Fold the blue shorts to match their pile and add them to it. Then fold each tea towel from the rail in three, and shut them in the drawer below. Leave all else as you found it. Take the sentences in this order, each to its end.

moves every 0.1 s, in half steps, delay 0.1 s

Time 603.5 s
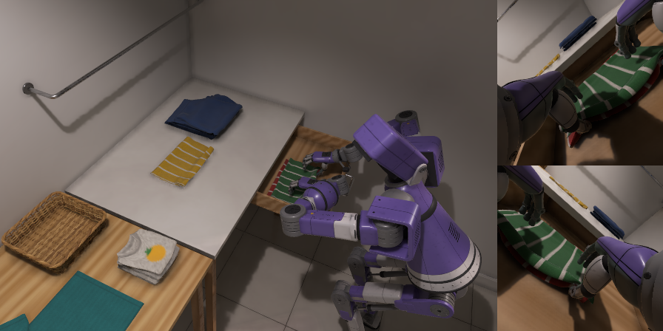C543 R592819583474596512408472528055t514512624i521582625m504582625r487582622e692759603 L574819546474596511580528447054t514488624i521418626m504419626r487418622e555774472

R504498499499500496500t501493500i500506500m500506500r500506500 L502498498t501506500i500494500m500493500r500494500
R502498498t501498500i500502500m500501500r500502500 L504498499t500502500i500499500m500498500r500498500
R502498498t500493500i500507500m500507500r500507500 L504498499498500498500t500507500i500494500m500493500r500493500
R504498499498500498500t500498500i500502500m500502500r500502500 L504498499t500502500i500498500m500498500r500498500
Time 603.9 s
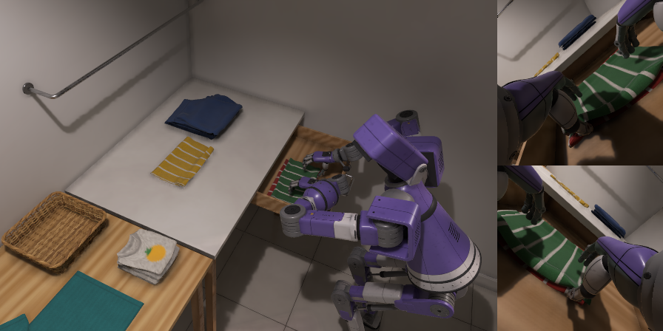C543 R593818583476596511408474528066t515507624i521587625m504587625r487587622e692758603 L575819545476596511581526447065t515493624i521413626m504413626r487412622e555774472

R504498499t500493500i500506500m500507500r500507500 L502500498499500496500t500507500i500493500m500493500r500494500
R502498498499500496500t500498500i500502500m500502500r500502500 L502500498t500503500i500497500m500498500r500498500
R502500498t500493500i500507500m500507500r500507500 L502498498498500498500t500507500i500493500m500493500r500493500
R502500498498500498500t500497500i500503500m500502500r500502500 L504498499498500498500t500503500i500497500m500497500r500497500
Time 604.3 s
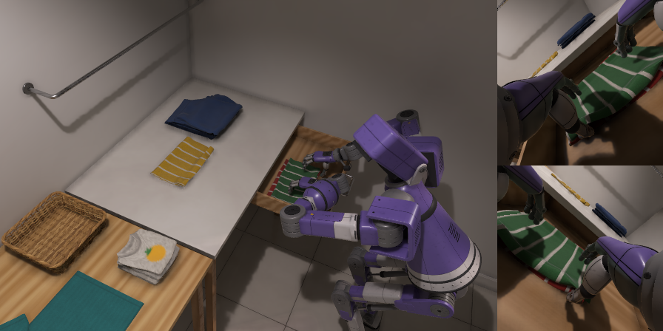C543 R593818582478597511407476528075t515502624i521592625m504592625r487592622e693758603 L576819545478597510581524447075t515498624i521408626m504408626r487408622e555774472

R505498497498500498500t500493500i500506500m500507500r500507500 L504498499498500498500t500507500i500494500m500493500r500493500
R504498499498500498500 L504498499498500498500
Rt500497500
R500500500
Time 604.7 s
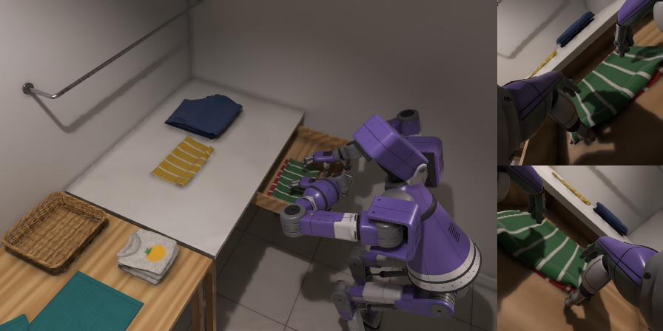C543 R594818582480597510407478528090t515494624i521599625m503600625r487600622e693757603 L577818545479597509582522446090t515506624i521401626m504401626r487400622e555774472

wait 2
R502492498 L502492498
R504482499 L504482499
R506470499 L506470499
R504464499 L504462499502502498500
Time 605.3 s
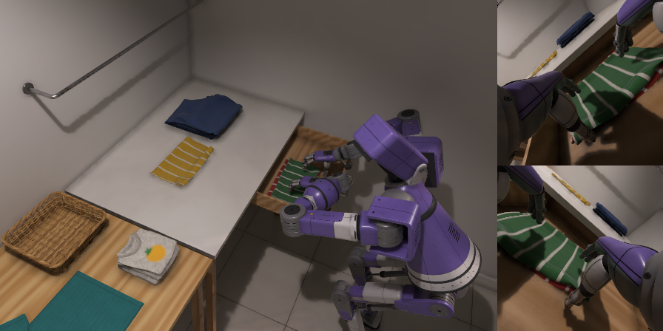C543 R595816582479597509407478528090t515494624i521599625m503600625r487600622e694757603 L577816544479597509581522446090t515506624i521401626m504400626r487400622e555773472

R502456498 L502454498e491474503
R498446498 L498446498e493468507
R492438501502502500500 L490438500500500502500e491464505
R480432501 L481434503502500502500e488458498
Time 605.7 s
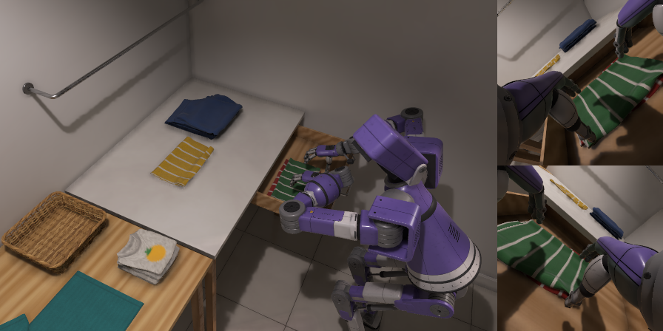C543 R595805581479597510407477528090t515494624i521599625m503600625r487600622e695753603 L577805544480597510581522446090t515506624i521401626m504400626r487400622e553767473

R467434501502500502500 L467434501502500502500e483438489
R459436502e462482510 L460434500502500502500e483434481
R455446501500500502500 L455444501e488454476
R453454501500500502500 L453454501500500502500e488468472
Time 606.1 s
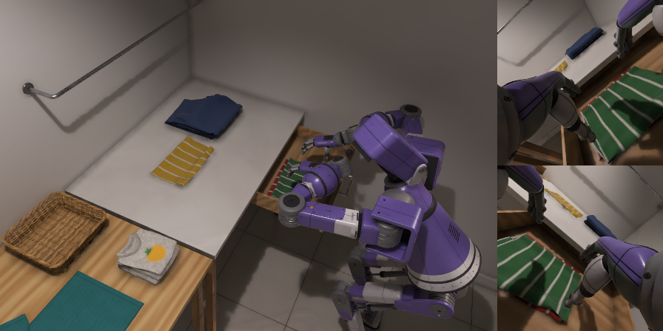C543 R588791582478597511407476528090t515494624i521599625m503600625r487600622e687750605 L570791544478597511581524446090t515506624i521401626m504400626r487400622e550755469

R450468496500500500500 L450468496498500500500e489478468
R446476494499500496500 L446476494499500496500e488484460
R443480491497500493500 L443482491497500493500
R437482488495500491500 L437482488497500491500
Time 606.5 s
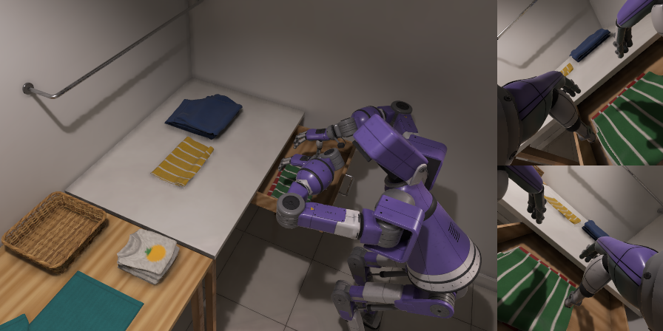C543 R577785581480598510407478529090t515494624i521599625m503600625r487600622e674748606 L560785544480597510581522446090t515506624i521401626m504400626r487400622e547751461

R435486486497500491500 L434484484497500491500
R430486481497500491500 L428486481495500491500
R428488479495500493500 L428488481495500491500
R426490480495500493500 L428492481497500491500
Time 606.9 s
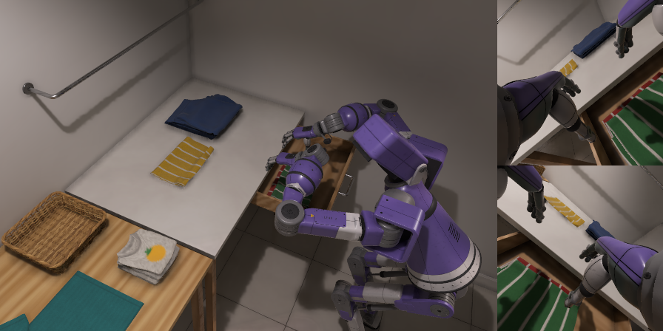C543 R565782578486599507406484529090t515494624i521599625m503600625r487600622e660747605 L547782541485599507582516445090t515506624i521401626m504400626r487400622e546750454

R428494481497500491500 L428494481497500491500
R430496479497500491500 L428496479497498491500
R432498481497500493500 L432498479497498491500
R432498481495500493500e434488467 L432500481495500491500
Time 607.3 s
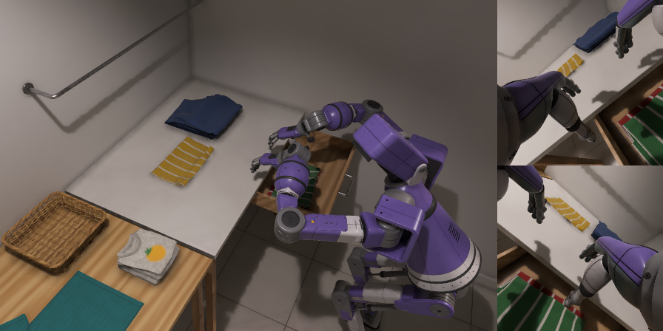C543 R548780573493600504405492530090t515494624i521599625m503600625r487600622e639746599 L530780536493600504583508445090t515506624i521401626m504400626r487400622e546750446

R434500482495500491500 L434502482495500491500
R434502482497500491500 L434500480495500491500
R434504480497500491500 L434502480495500491500
R432504479495500491500 L432504479495500491500
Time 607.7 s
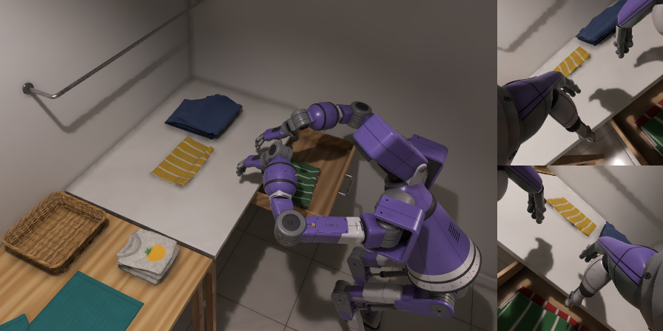C543 R536781570499600501404499530090t515494624i521599625m503600625r487600622e628744592 L518781532499600501583501445090t515506624i521401626m504400626r487400622e545750444

R432504479495500491500 L432506479495500491500
R434506480495500491500 L434506480497500491500
R438508480497500493500 L438508480497500493500
R442508481497500493500 L442508481497500493500
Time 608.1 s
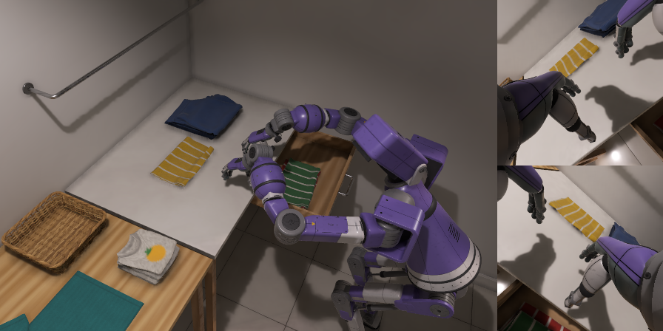C543 R522782565507600497405508529090t515494624i521599625m503600625r487600622e614743579 L505782528507600497583493445090t515506624i521401626m504400626r487400622e545750446

R450508484499500494500 L450508482497500493500
R459506488499500496500 L462508486497500495500
R469504491 L471506489498498498500
R477504492500502498500 L479504493498498498500
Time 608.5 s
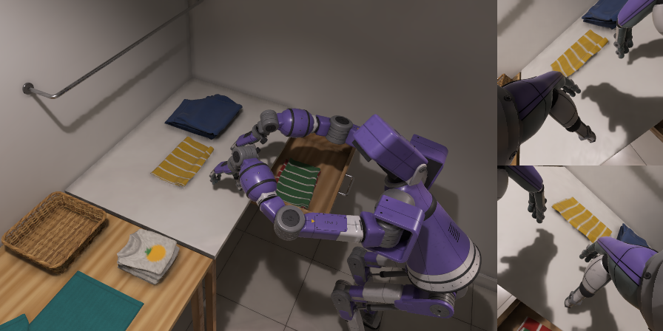C543 R511783561512599494405514529090t515494624i521599625m503600625r487600622e602742560 L493784524512599495583487445090t515506624i521401626m504400626r487400622e546749450

R488504496 L488502496
R496502499500500500500
hold
hold
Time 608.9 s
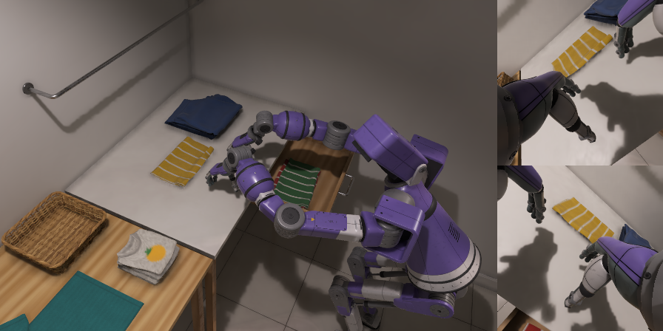C543 R509784560513599494405514529090t515494624i521599625m503600625r487600622e600741555 L491784523513599494583486446090t515506624i521401626m504400626r487400622e546749451

hold
B508500500
R500500500 B522500500
B537500499
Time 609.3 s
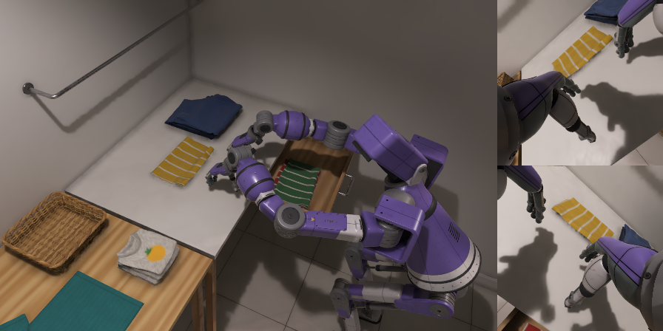C543 R508783561513599494405514529090t515494624i521599625m503600625r487600622e599742556 L491784523513599494583486446090t515506624i521401626m504400626r487400622e545749452

B550500499
B557500499
B559500500
B558500500
